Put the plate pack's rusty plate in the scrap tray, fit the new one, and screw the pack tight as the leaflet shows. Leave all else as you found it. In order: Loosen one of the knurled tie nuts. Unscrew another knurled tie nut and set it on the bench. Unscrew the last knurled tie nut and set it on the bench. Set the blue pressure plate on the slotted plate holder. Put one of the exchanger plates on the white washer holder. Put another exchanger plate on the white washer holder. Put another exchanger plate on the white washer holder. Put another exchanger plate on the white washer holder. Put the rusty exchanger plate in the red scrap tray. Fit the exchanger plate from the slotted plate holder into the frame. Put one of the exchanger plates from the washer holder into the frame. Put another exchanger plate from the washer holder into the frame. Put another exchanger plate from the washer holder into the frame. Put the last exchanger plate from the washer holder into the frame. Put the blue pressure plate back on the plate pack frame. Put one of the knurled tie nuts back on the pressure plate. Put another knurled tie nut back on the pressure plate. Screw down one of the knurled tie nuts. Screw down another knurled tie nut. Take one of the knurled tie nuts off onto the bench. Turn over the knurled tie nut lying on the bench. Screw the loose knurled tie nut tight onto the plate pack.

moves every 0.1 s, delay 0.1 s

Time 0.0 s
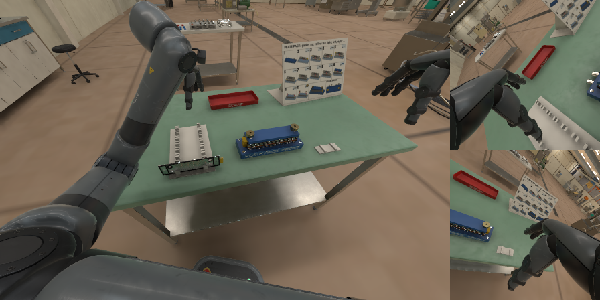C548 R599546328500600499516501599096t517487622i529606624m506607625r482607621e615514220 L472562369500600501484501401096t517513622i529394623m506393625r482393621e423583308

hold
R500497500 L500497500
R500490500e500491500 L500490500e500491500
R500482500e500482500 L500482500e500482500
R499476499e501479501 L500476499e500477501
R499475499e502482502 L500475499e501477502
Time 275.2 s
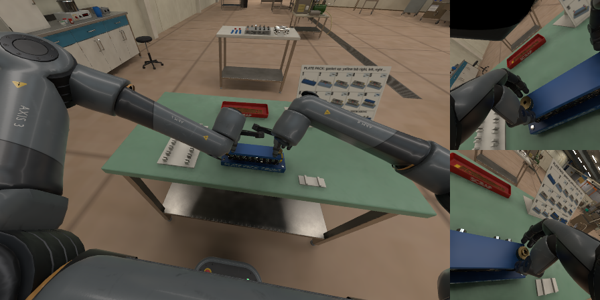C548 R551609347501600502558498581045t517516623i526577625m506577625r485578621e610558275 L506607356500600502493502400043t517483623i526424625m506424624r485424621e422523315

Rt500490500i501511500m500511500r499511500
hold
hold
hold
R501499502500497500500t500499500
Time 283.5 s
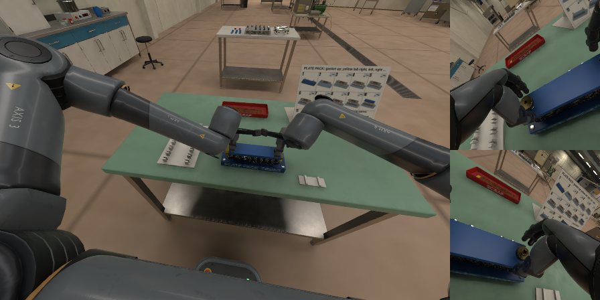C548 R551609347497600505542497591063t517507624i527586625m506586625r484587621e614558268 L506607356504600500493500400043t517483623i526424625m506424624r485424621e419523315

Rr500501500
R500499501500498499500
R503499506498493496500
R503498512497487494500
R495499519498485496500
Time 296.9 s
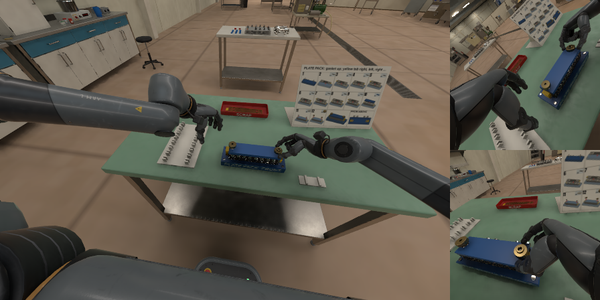C548 R554611347431572505520513597025t517517623i526575625m506543573r487540565e622564242 L484588351505600500441503419070t516497623i527410625m506410624r484410621e390517290

R500499500i500502500
Rt500503500i500498500
R500499500t500509500i499492500
Rt500512500i499488500
Rt500511501i500501500
Rt500502500i499495499
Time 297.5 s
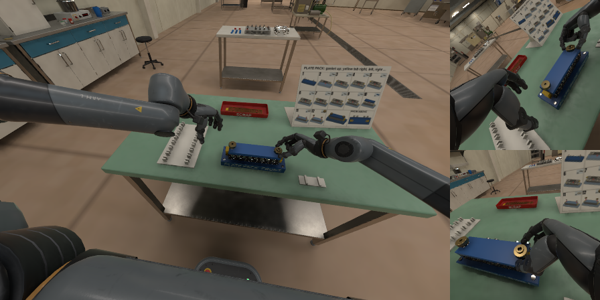C548 R554611347431572505521513597021t517521624i526574626m506543575r487540567e622564242 L484588351505600500441503419070t516497623i527410625m506410624r484410621e390517290

Rt501508498i499488497m500500498r500500498
Rt502514495i499480495m500500497r500500497
Rt502517495i498479494m500500497
Rm500500497r500500497
Rm500500497r500500497
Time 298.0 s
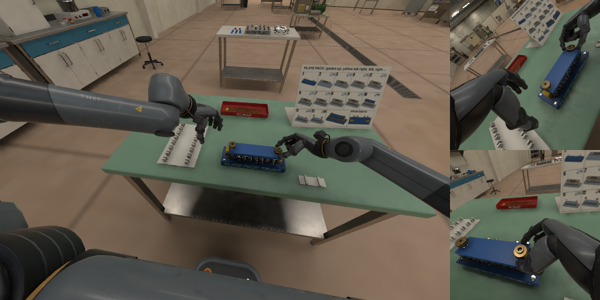C548 R554611347431572505521513597021t516521624i526574625m506544572r487540563e622564242 L484588351505600500441503419070t516497623i527410625m506410624r484410621e390517290

Rm500500497r500500497
Rm500500497r500500497
hold
Rm500500497r500501498
R499499499t502514497i499484496m500500499r500501500
R499498499t501505499i499493498m500500504r500500504
R499497499t501497500i500501500m500500506r500499506
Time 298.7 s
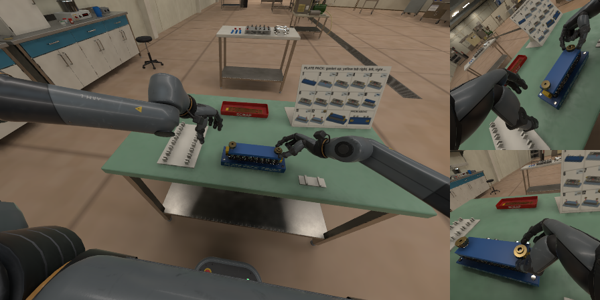C548 R554611347431572505521513597021t516521624i526574625m506543568r487541560e622564242 L484588351505600500441503419070t516497623i527410625m506410624r484410621e390517290

R499496499t501495500i500502500m500500506r500500506
R500497498i500502500m500500505r500500504
hold
Rt500499500
R500500501
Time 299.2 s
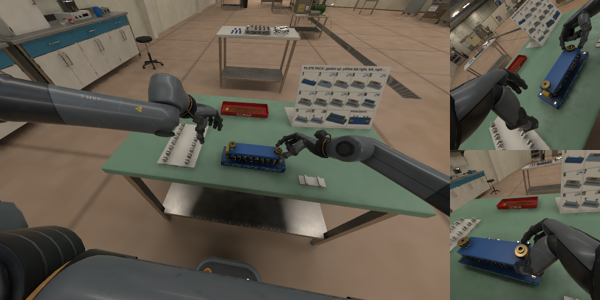C548 R554610347431572505520513597027t517516624i526576625m506543575r487540566e622563242 L484588351505600500441503419070t516497623i527410625m506410624r484410621e390517290

hold
R500500500
R500501500t500502500i500498500
Rt500508500i499493500
Rt500512500i499488500
Rt500511500i499488500
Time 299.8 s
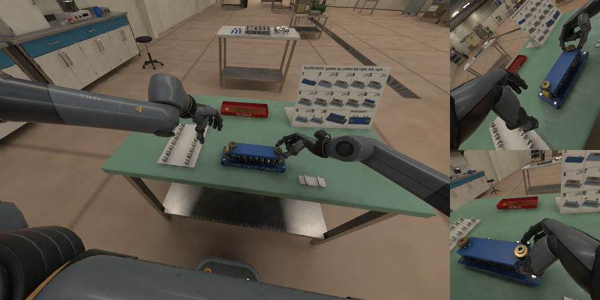C548 R554610347431572505520513597020t517521624i526572625m506543575r487540567e622564242 L484588351505600500441503419070t516497623i527410625m506410624r484410621e390517290

Rt500510500
Rt500502499i499495498m500500499
Rt501507497i499489496m500500497r500500497
Rt502513496i499483494
Rt502515496i499482494m500500497r500500497
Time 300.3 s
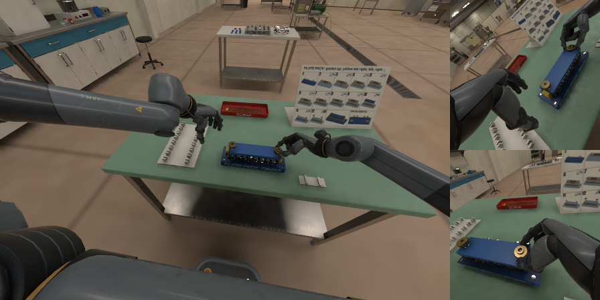C548 R554610347431572505520513597012t517526623i525567625m506543573r487540565e622564242 L484588351505600500441503419070t516497623i527410625m506410624r484410621e390517290

Rt502515496m500500497r500500497
Rm500500497r500500497
Rm500500497r500500497
R500500499m500500497r500500497
hold
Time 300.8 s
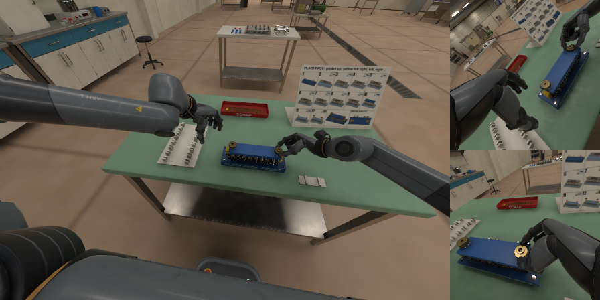C548 R554610347431572505520513597012t516527623i525567625m506544569r487540560e622564242 L484588351505600500441503419070t516497623i527410625m506410624r484410621e390517290

Rm500500497r500501498
R500498499
R500496499
R500494499t503514496m500501498r500501499
R500493499
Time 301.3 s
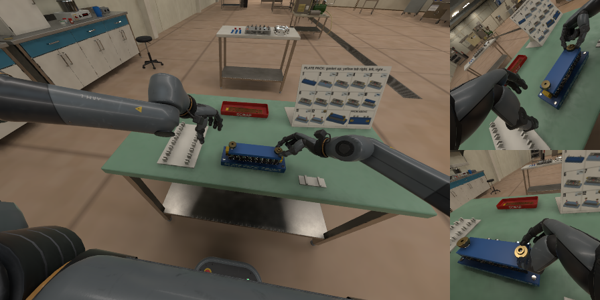C548 R554609347431572505520513597012t515527623i525567625m506544565r487541558e622563242 L484588351505600500441503419070t516497623i527410625m506410624r484410621e390517290

R500493499
R500493499
R500495499
hold
R500499500
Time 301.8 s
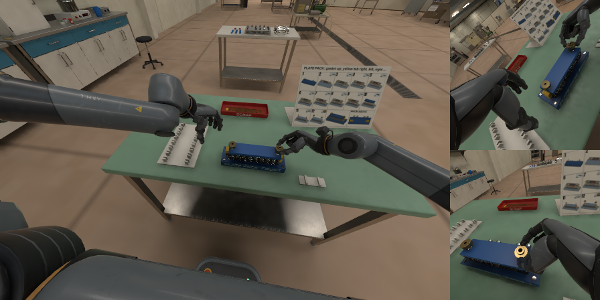C548 R554607347431572505520513597012t515526623i525566625m506545564r487542557e623562242 L484588351505600500441503419070t516497623i527410625m506410624r484410621e390517290

Rt505515496r500501499
hold
hold
hold
R500499500
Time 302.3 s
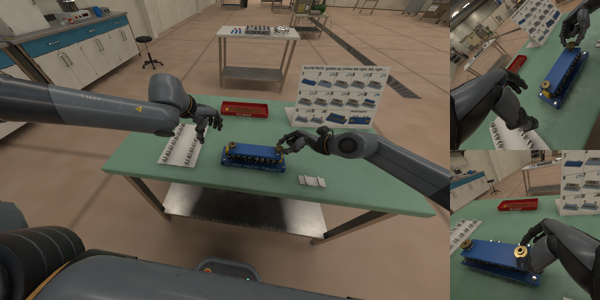C548 R554606347431572505520513597013t517526623i525566625m506545564r486543556e623562242 L484588351505600500441503419070t516497623i527410625m506410624r484410621e390517290

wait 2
R500498501
R504491504500500499500
R508485508499501496500
R512488514499503490500
R514494518498505484500
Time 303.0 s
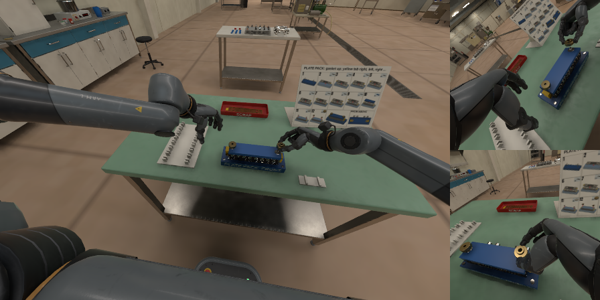C548 R556603349434575505522513597013t517526623i525566625m506545564r486543556e623559245 L484588351505600500441503419070t516497623i527410625m506410624r484410621e390517290

R515498520497506482500
R515498520497507482500
R514499519498507481500
R514499519498506481500
R512500518497506482500
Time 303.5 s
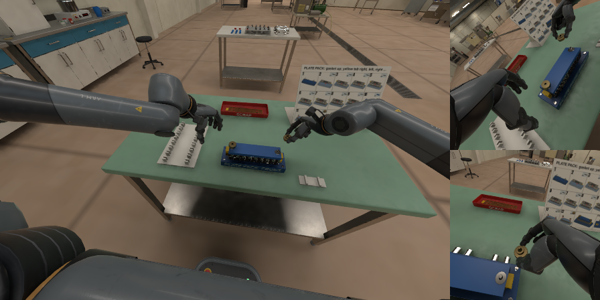C548 R565603360463592507536508593013t517526623i525566625m506545564r486543556e619554258 L484588351505600500441503419070t516497623i527410625m506410624r484410621e390517290

R510502516497506482500
R508504516496506481500t502516496
R506506516495505481500
R505508516494505482500
R504511515494505482500
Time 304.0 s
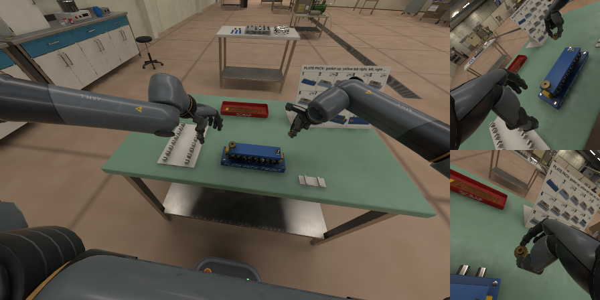C548 R572605369496600501547501588012t516526623i525566625m506545564r486543556e611553274 L484588351505600500441503419070t516497623i527410625m506410624r484410621e390517290

R503512514494504482500
R502512513493504482500
R502512513493505482500
R502512513494505482500
R502513513494504482500
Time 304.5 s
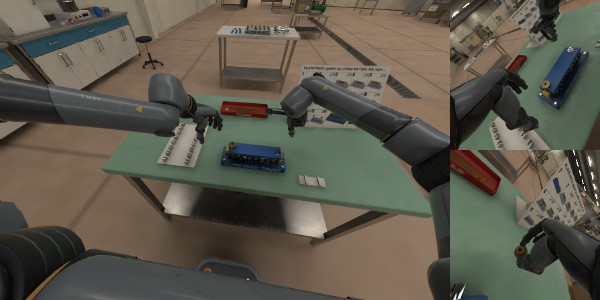C548 R575611376527595487555496583012t516526623i525566625m506545564r486543556e597553289 L484588351505600500441503419070t516497623i527410625m506410624r484410621e390517290

R502515512493504482500
R501517509493503483500e461497523
R499519506493502483500e460496520
R498521504493501482500e455499518
R497522502493500483500e456505513
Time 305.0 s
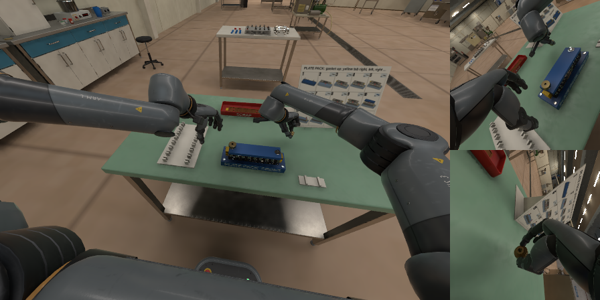C548 R577619381555579472558488581012t516526623i525566625m506545564r486543556e575553301 L484588351505600500441503419070t516497623i527410625m506410624r484410621e390517290

R498513501495500490500e472505506
Re490503502
hold
hold
hold
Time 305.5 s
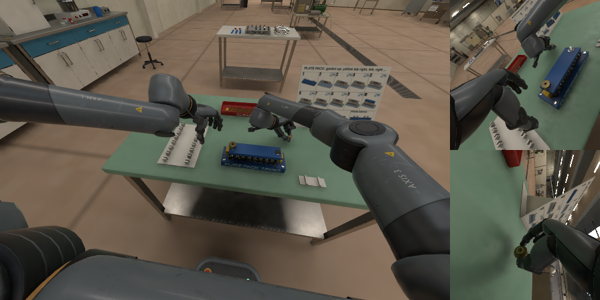C548 R577624381564570468556486582012t516526623i525566625m506545564r486543556e568555303 L484588351505600500441503419070t516497623i527410625m506410624r484410621e390517290

hold
hold
hold
R500500499
hold
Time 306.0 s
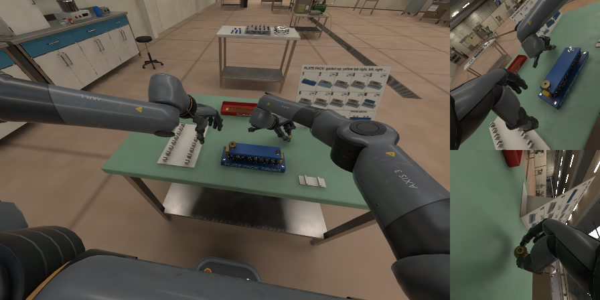C548 R577624381564570468556486582012t516526623i525566625m506545564r486543556e568555303 L484588351505600500441503419070t516497623i527410625m506410624r484410621e390517290

hold
hold
R500501500
R500503500
R500505500
R500505500
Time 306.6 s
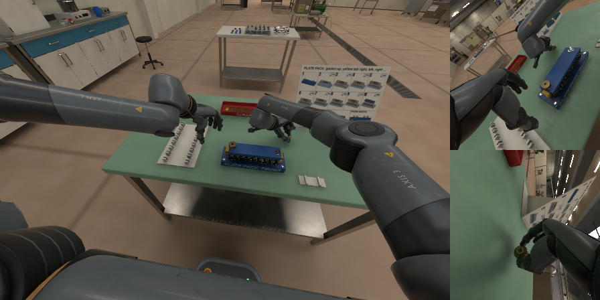C548 R577625381564570468556487582012t516526623i525566625m506545564r486543556e567555303 L484588351505600500441503419070t516497623i527410625m506410624r484410621e390517290

R500504500
R500503500
R500502500
R500502500
R500502500
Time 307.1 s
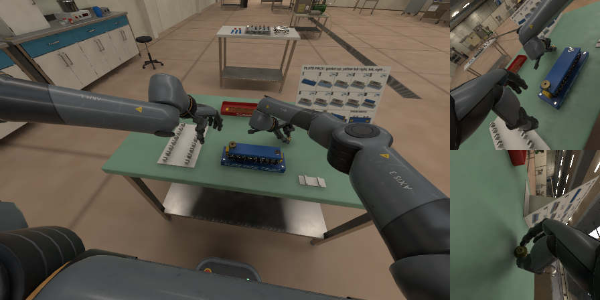C548 R577627381564570468556486582012t516526623i525566625m506545564r486543556e566557303 L484588351505600500441503419070t516497623i527410625m506410624r484410621e390517290

R500500500
Rt505516496
hold
hold
hold
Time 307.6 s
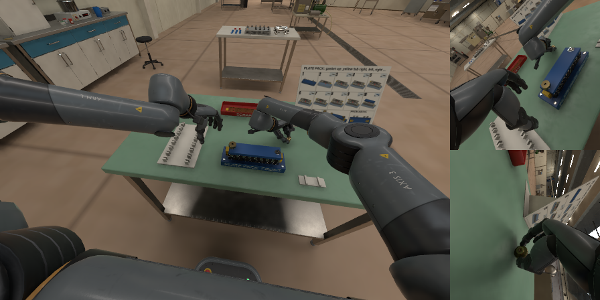C548 R577627381564570468556486582013t517526623i525566625m506545564r486543556e566556303 L484588351505600500441503419070t516497623i527410625m506410624r484410621e390517290

R500500500
Rt503513497i499487496
Rt501505499i500495499
Rt500499500i500501500
Rt500499500i500501500
Rt500499500i500502500
Rt500498500i500502500
Rt500495500i500505500m500500501r500500501
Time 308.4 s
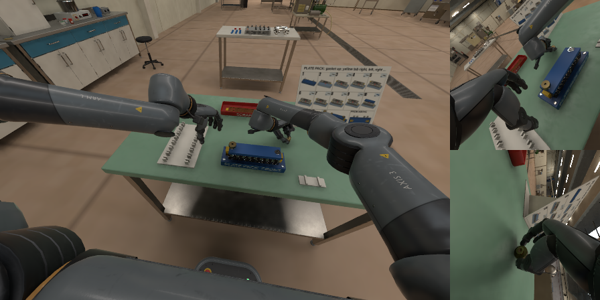C548 R577627381564570468556487582017t517523623i525569625m506545564r486543556e566556303 L484588351505600500441503419070t516497623i527410625m506410624r484410621e390517290

Rt501492500i501508500m500499505r500499505
Rt500493500m500500506r500497506
Rt500496500m500500506r500498507
Rm500500506r500499505
Rr500500504
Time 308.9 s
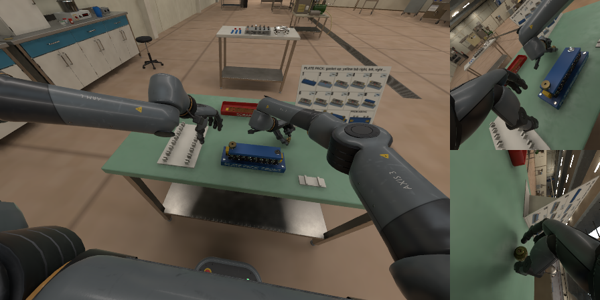C548 R577627381564570468556487582028t517516623i526576625m506544572r487540564e566556303 L484588351505600500441503419070t516497623i527410625m506410624r484410621e390517290

Rm500500503
hold
hold
R501498499503499506500
R503497498507499513500
R505497498509500517500
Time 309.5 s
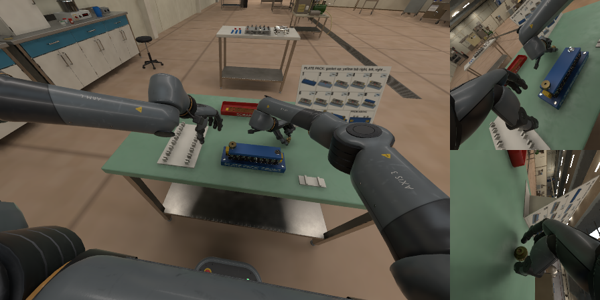C548 R577627381560574471556487582028t517515623i526577625m506544575r487540566e574554301 L484588351505600500441503419070t516497623i527410625m506410624r484410621e391517290

R504498498508500518500
R503498498508500518500
R503499498508500517500
R504499498508500517500
R505499498508500517500
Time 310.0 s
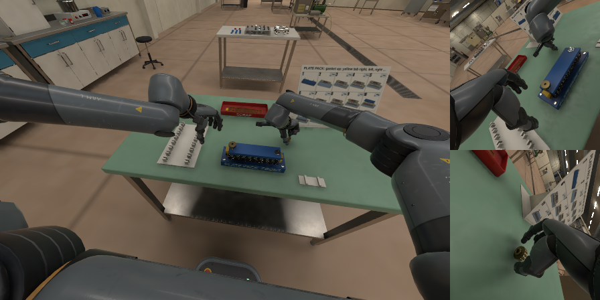C548 R578626380533593485559492580028t517515623i526577625m506544575r487540566e591551293 L484588351505600500441503419070t516497623i527410625m506410624r484410621e390517290

R505499498508500517500
R504499498508500518500
R503499499508500518500
R504500498508500517500
R504502498508500517500
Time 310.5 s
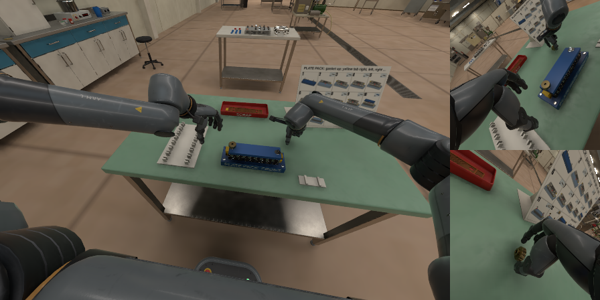C548 R579626380501600500561499579028t517515623i526577625m506544575r487540566e604552283 L484588351505600500441503419070t516497623i527410625m506410624r484410621e390517290

R504502498508500518500
R503502499509500518500
R503502499509500517500
R503503498508500517500
R503503498508499517500
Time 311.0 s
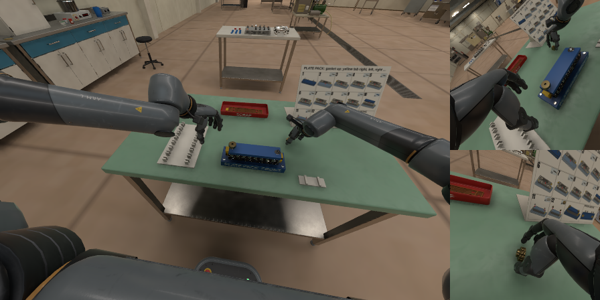C548 R579627380470594516560505580028t517515623i526577625m506544575r487540566e612556272 L484588351505600500441503419070t516497623i527410625m506410624r484410621e390517290

R502504498508499517500
R503503499509500518500
R503504499509500518500
R503503499508500516500
R502502499505500511500
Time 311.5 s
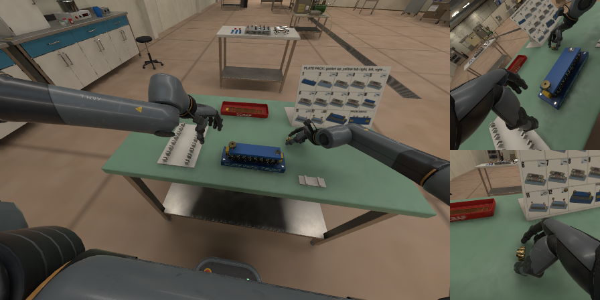C548 R580628379443577529557511581028t517515623i526577625m506544575r487540566e615564263 L484588351505600500441503419070t516497623i527410625m506410624r484410621e390517290

hold
R499500500501500501500
R499500500
hold
hold
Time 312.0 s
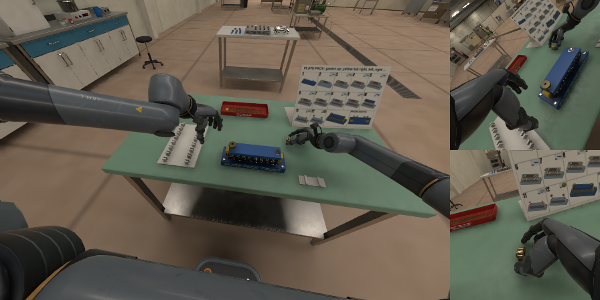C548 R580628379438571532556512582028t517515623i526577625m506544575r487540566e615566262 L484588351505600500441503419070t516497623i527410625m506410624r484410621e390517290

hold
R501500498t500501500
R502500497t500503500i500498500
Rt500508500i499492500
Rt500512500i499488500
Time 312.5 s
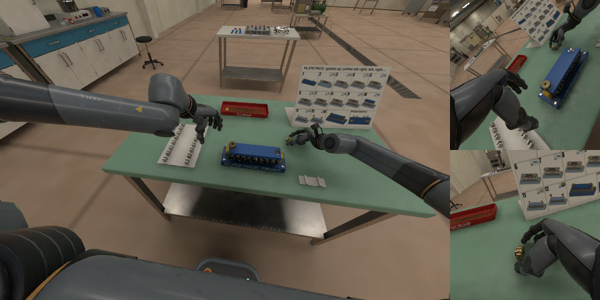C548 R580628379438571532556512582024t517518623i526574625m506544575r487540566e616566261 L484588351505600500441503419070t516497623i527410625m506410624r484410621e390517290

Rt500511500i499488500
Rt500510500i499490500
Rt501501499i500497499
R500501500t501508497i499490496m500500498r500500498
Rt502515496i499484494m500500497r500500497
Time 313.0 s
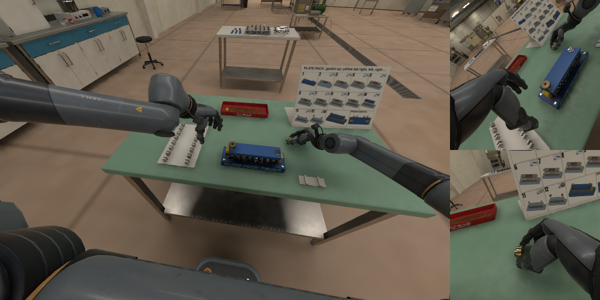C548 R580628379438571532556512582014t517525623i525566625m506544574r487540566e616566261 L484588351505600500441503419070t516497623i527410625m506410624r484410621e390517290

Rt502517495i499484494m500500497
Rt502519495i498483494m500500497r500500497
Rm500500497r500500497
Rm500500497
Rt504518495m500500497r500500497
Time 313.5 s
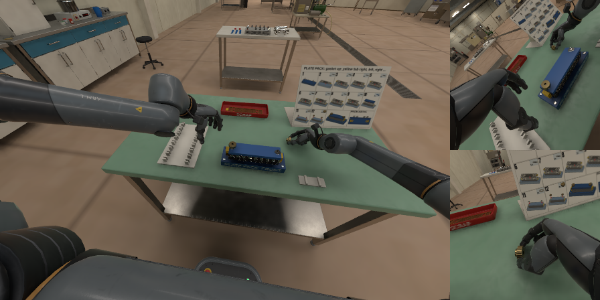C548 R580628379438571532556512582012t515526623i525565624m506544569r487541561e616566261 L484588351505600500441503419070t516497623i527410625m506410624r484410621e390517290

R500500500499500499500
R499496500498500495500m500500497r500501497
R498492500496500491500
R498491501494500487500m500500497r500501498
R497493501492500485500
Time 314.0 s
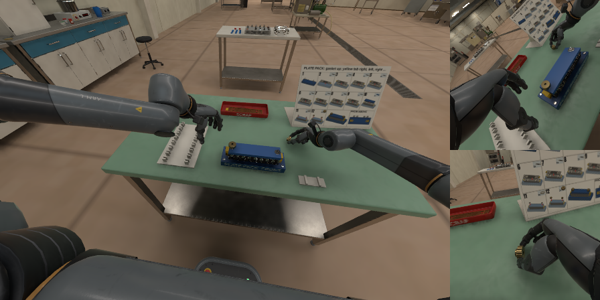C548 R580627379447580527558510581012t515526623i525565624m506544565r487542557e615560264 L484588351505600500441503419070t516497623i527410625m506410624r484410621e390517290

R498493502492500484500
R497494502492500484500
R497495501492500483500
R497495501492500483500
R497495501492500484500
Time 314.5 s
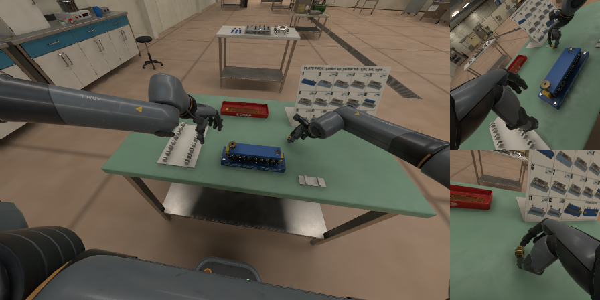C548 R580625379473595514560505580012t515526623i525565624m506544564r487542557e611554273 L484588351505600500441503419070t516497623i527410625m506410624r484410621e390517290

R497496501492500484500
R497496501492500483500
R497496502492500483500
R496498502492500484500t505518495m500501500r500501500
R496500501492500484500
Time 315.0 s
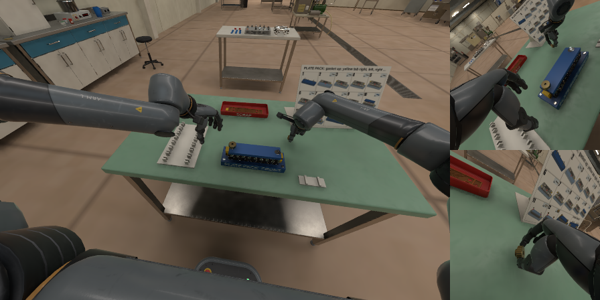C548 R579623379503600499561499579012t515526623i525565624m506544564r487542557e603550284 L484588351505600500441503419070t516497623i527410625m506410624r484410621e390517290

R497501501493500484500
R497502501493500484500
R496502501492500483500
R496502502492501483500
R496502502492500484500
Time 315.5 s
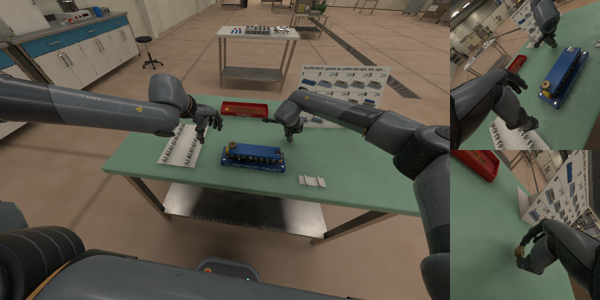C548 R579624380532593484560493580013t516526623i525565624m506545564r486543557e590550294 L484588351505600500441503419070t516497623i527410625m506410624r484410621e390517290

R497503501492500484500
R497502501493500484500
R497503501493500484500
R497503501492500484500
R497503501493500484500
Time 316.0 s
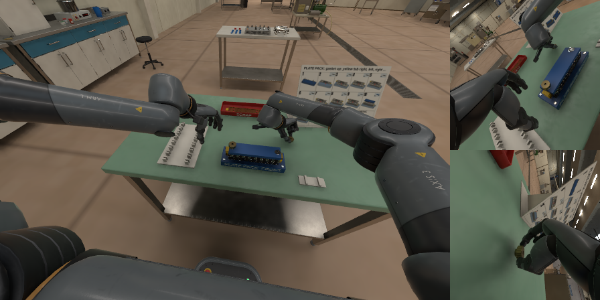C548 R578625380558576471557488581013t516526623i525565624m506545564r486543557e574553301 L484588351505600500441503419070t516497623i527410625m506410624r484410621e390517290

R498502500496500490500
R499500500
hold
hold
hold
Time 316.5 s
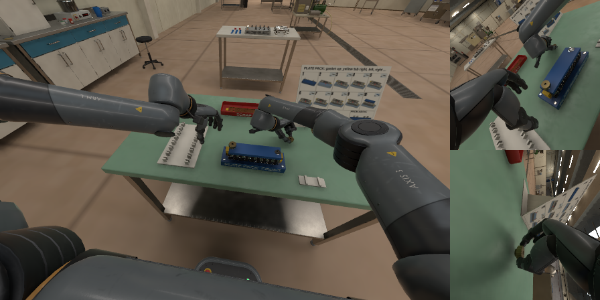C548 R578625380564570468556486582013t516526623i525565624m506545564r486543557e569554303 L484588351505600500441503419070t516497623i527410625m506410624r484410621e390517290

hold
R500501500
R500503499
R500505499
R500504500
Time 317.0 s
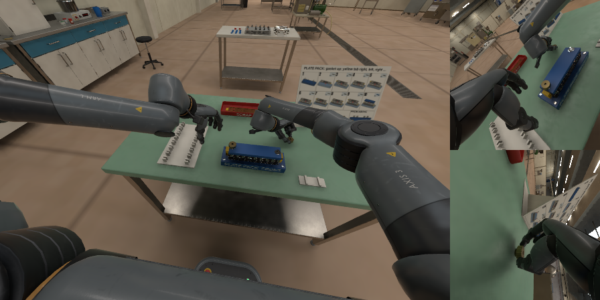C548 R578626380564570468556486582013t516526623i525565624m506545564r486543557e569555303 L484588351505600500441503419070t516497623i527410625m506410624r484410621e390517290

R500503500
R500503500
R500503500
R500503499
R500499500
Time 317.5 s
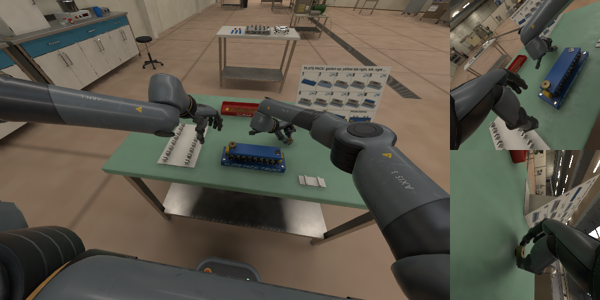C548 R578628380564570469556486582013t516526623i525565624m506545564r486543557e568556303 L484588351505600500441503419070t516497623i527410625m506410624r484410621e390517290

R500499500
hold
Rt505518496
hold
hold
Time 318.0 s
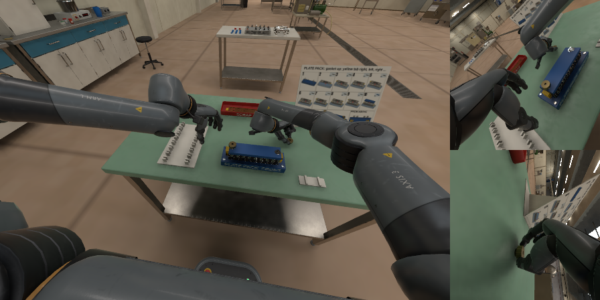C548 R578627380564570469556486582013t517525623i525565625m506545564r486543557e568555303 L484588351505600500441503419070t516497623i527410625m506410624r484410621e390517290

Rt502509498i499491498
Rt499500500i500499500
Rt499499500i500501500
Rt500499500i500501500
Rt500498500i500502500
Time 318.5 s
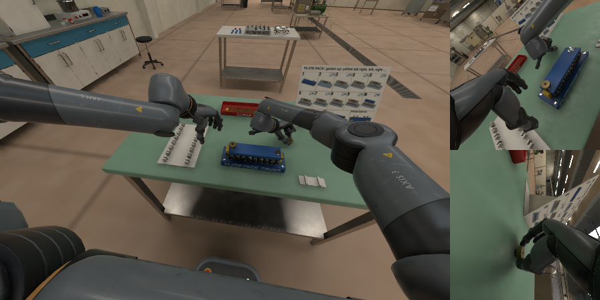C548 R578628380564570468556486582017t516523624i525567625m506545564r486543557e568555303 L484588351505600500441503419070t516497623i527410625m506410624r484410621e390517290

Ri500503500
Rt501491500i501509500m500499504r500499504
Rt501493500m500500506r500498506
Ri501506500m500500506r500498507
Rm500500506r500499505
Ri500501500m500499505r500500504
